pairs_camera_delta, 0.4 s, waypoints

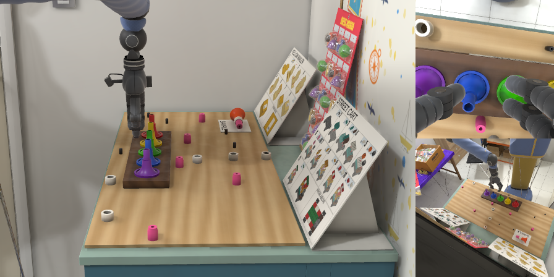R -212 -35 1876, -1 94 35, -11 -35 93, 46, tips 0 -35 176, 15 34 178, -15 34 178. Base. Camera 695, 1 -95 -31

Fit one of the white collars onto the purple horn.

position x=-57 y=+86 z=-92 rotation rx=-1.3 ry=-5.6 rz=-2.0 grip=+1 thumb thumb_x=+0 thumb_y=+0 thumb_z=+0 index index_x=+0 index_y=+0 index_z=+0 middle middle_x=+0 middle_y=+0 middle_z=+0 | base forward=+0 left=+0 turn_left=+0.0
